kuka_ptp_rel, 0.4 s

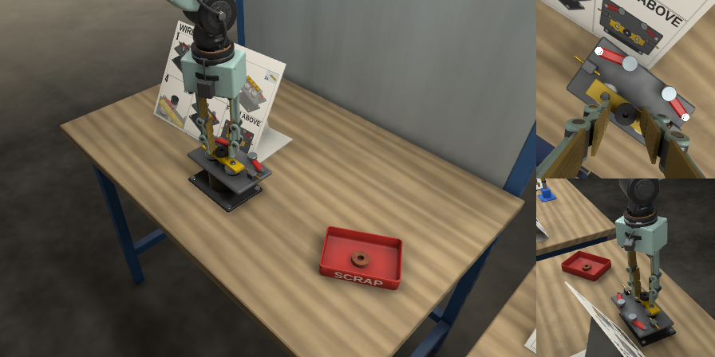R joints 10 43 92 0 45 141, 860 -145 134, 0 0 -100, 49 -87 0, 47. Torso joints 155. Camera 350 -854 802, 51 54 -67, 73 -69 0

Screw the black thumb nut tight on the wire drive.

PTP_REL {A1 1.00, A2 -3.13, A3 2.33, A4 3.01, A5 -1.88, A6 5.11}
GRIP(86.7)
